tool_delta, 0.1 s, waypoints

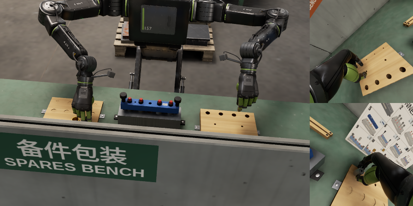R -230 1021 1003, 0 100 0, -7 0 -100, 21, tips 15 28 125, 24 64 126, 6 64 126, -10 40 66, -22 39 59. L 374 940 1015, 1 100 0, 8 0 100, 11, tips 14 -28 124, 15 -65 125, 7 -44 74, -10 -40 66, -22 -39 59. Base. Camera 1869, 3 68 73, 100 -4 0

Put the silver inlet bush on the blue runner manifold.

R500500500500500500484t500509497i500496499m500495498r500500499l501500499 L499500501t500500500i500500500m500500500r500500500l501501499 B500500500
